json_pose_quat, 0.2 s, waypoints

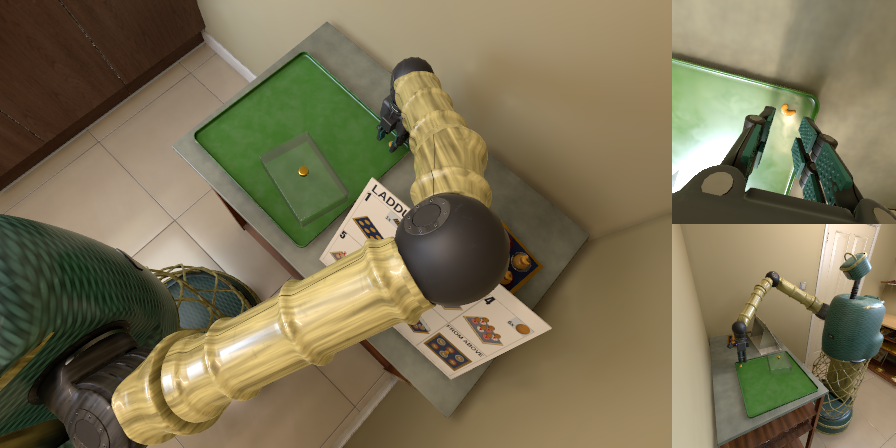R 825 -210 68, 2 0 -100, -16 -99 0, 34. Base. Camera 327 -379 930, 25 15 -96, 63 -78 4
{"arm": {"position": [0.825, -0.210, 0.068], "rotation": [0.001, -0.997, 0.078, -0.008], "gripper": 0.034}, "base": [0.000, 0.000, 0.000]}

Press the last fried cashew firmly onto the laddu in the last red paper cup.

{"arm": {"position": [0.827, -0.211, 0.061], "rotation": [0.001, -0.997, 0.081, -0.008]}}
